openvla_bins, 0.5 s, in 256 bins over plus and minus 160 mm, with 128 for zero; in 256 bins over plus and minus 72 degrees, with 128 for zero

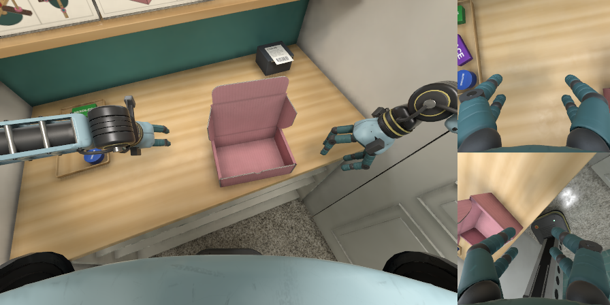R 291 5 537, -37 44 82, 81 59 5, 54, tips 19 -35 131, 19 35 131, -19 35 131, -19 -35 131. L -238 -39 582, -12 3 99, 99 -10 12, 96, tips 19 56 131, 19 -56 132, -19 -56 131, -19 56 131. Base. Head 0 60. Camera 583, 0 -50 -86

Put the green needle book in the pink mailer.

128 128 128 128 128 128 123 128 128 128 128 128 128 128 128 128 128 128 128 34 82 167 131 126 122 219 128 128 128 128 128 128 128 128 128 128 128 128 128 128 128 128 128
